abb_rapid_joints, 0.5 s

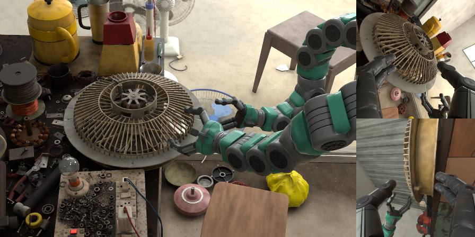R joints -14 27 23 27 113 36 -15, 740 -47 30, 81 50 29, 25 15 -96, 74, tips 0 -46 146, 12 45 147, -12 45 147. L joints 9 12 15 31 124 15 -47, 769 199 168, 85 -41 -32, -12 -75 65, 79, tips 0 50 146, 12 -45 147, -12 -46 147. Camera 435 1195 1163, 24 -70 -67, -94 -35 3
T_ROB_R: MoveAbsJ [-14.3,27.2,22.9,27.1,113.3,35.6,-14.6], vmax, fine, tool0;
T_ROB_R: g_MoveTo 74.3;
T_ROB_R: Set_thumb [0.0,-46.1,145.7];
T_ROB_R: Set_index [11.5,45.4,146.9];
T_ROB_R: Set_middle [-11.5,45.1,146.9];
T_ROB_L: MoveAbsJ [9.0,12.4,14.6,30.8,123.5,14.6,-46.8], vmax, fine, tool0;
T_ROB_L: g_MoveTo 79.0;
T_ROB_L: Set_thumb [0.0,50.5,145.9];
T_ROB_L: Set_index [11.5,-45.3,146.7];
T_ROB_L: Set_middle [-11.5,-46.0,146.6];

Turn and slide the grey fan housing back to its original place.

T_ROB_R: MoveAbsJ [-14.3,27.2,22.9,27.1,113.3,35.7,-14.6], vmax, fine, tool0;
T_ROB_R: Set_thumb [0.0,-46.3,145.7];
T_ROB_L: MoveAbsJ [21.4,19.8,16.8,32.0,102.8,26.8,-27.4], vmax, fine, tool0;
T_ROB_L: g_MoveTo 74.6;
T_ROB_L: Set_thumb [0.0,46.1,145.9];
T_ROB_L: Set_index [11.5,-45.7,146.8];
T_ROB_L: Set_middle [-11.5,-45.7,146.7];
